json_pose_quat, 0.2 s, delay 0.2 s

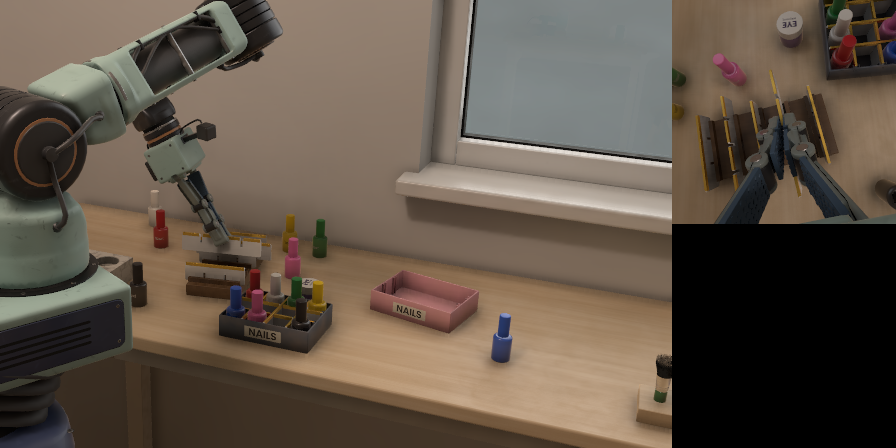R 481 287 97, 31 -39 -87, -77 -63 1, 2. Camera -329 -894 637, 64 69 -34, 75 -66 4
{"arm": {"position": [0.481, 0.287, 0.097], "rotation": [0.113, 0.874, -0.412, 0.231], "gripper": 0.002}}

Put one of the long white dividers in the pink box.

{"arm": {"position": [0.483, 0.284, 0.106], "rotation": [0.115, 0.872, -0.416, 0.231], "gripper": 0.000}}
